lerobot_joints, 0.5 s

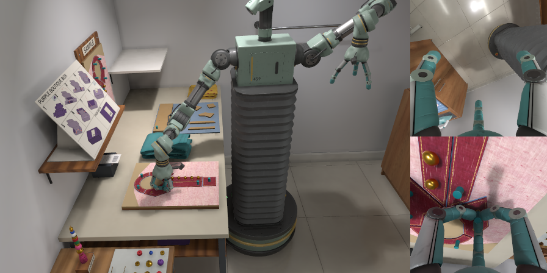R joints 21 37 1 77 72 -122 46, 451 -518 36, 3 -9 -100, 97 -23 5, 7, tips 0 -13 131, 10 5 131, -9 4 131. L joints -4 127 24 125 -80 99 -79, 308 331 481, 0 0 -100, 0 -100 0, 142, tips 0 82 147, 71 -41 147, -71 -41 147. Torso joints 480. Base. Camera 1600 -279 1073, -84 -2 -55, 1 100 -5
{"right_j1.pos": 20.5, "right_j2.pos": 37.5, "right_j3.pos": 1.1, "right_j4.pos": 77.2, "right_j5.pos": 72.2, "right_j6.pos": -121.8, "right_j7.pos": 45.8, "right_grip.pos": 5, "right_thumb_x.pos": 0.0, "right_thumb_y.pos": -13.5, "right_thumb_z.pos": 130.7, "right_index_x.pos": 9.8, "right_index_y.pos": 5.1, "right_index_z.pos": 130.9, "right_middle_x.pos": -9.1, "right_middle_y.pos": 4.5, "right_middle_z.pos": 131.5, "left_j1.pos": -3.8, "left_j2.pos": 127.4, "left_j3.pos": 24.4, "left_j4.pos": 125.1, "left_j5.pos": -79.5, "left_j6.pos": 99.2, "left_j7.pos": -78.6, "left_grip.pos": 100, "left_thumb_x.pos": 0.0, "left_thumb_y.pos": 82.0, "left_thumb_z.pos": 146.6, "left_index_x.pos": 71.1, "left_index_y.pos": -41.0, "left_index_z.pos": 146.5, "left_middle_x.pos": -71.1, "left_middle_y.pos": -41.0, "left_middle_z.pos": 146.5, "t1.pos": 480.2, "forward.pos": 0.0, "left.pos": 0.0, "turn_left.pos": 0.0}

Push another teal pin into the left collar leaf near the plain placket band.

{"right_j1.pos": 20.6, "right_j2.pos": 36.6, "right_j3.pos": 0.2, "right_j4.pos": 73.4, "right_j5.pos": 68.4, "right_j6.pos": -116.2, "right_j7.pos": 41.7, "right_grip.pos": 0, "right_thumb_x.pos": 1.0, "right_thumb_y.pos": 1.5, "right_thumb_z.pos": 118.9, "right_index_x.pos": -8.0, "right_index_y.pos": -6.2, "right_index_z.pos": 113.1, "right_middle_x.pos": 2.9, "right_middle_y.pos": -5.6, "right_middle_z.pos": 120.7, "left_j1.pos": -4.2, "left_j2.pos": 127.7, "left_j3.pos": 24.6, "left_j4.pos": 124.8, "left_j5.pos": -79.4, "left_j6.pos": 99.0, "left_j7.pos": -78.5, "left_grip.pos": 100, "left_thumb_x.pos": 0.0, "left_thumb_y.pos": 82.0, "left_thumb_z.pos": 146.6, "left_index_x.pos": 71.1, "left_index_y.pos": -41.0, "left_index_z.pos": 146.5, "left_middle_x.pos": -71.1, "left_middle_y.pos": -41.0, "left_middle_z.pos": 146.5, "t1.pos": 480.1, "forward.pos": -0.1, "left.pos": 0.0, "turn_left.pos": 0.0}
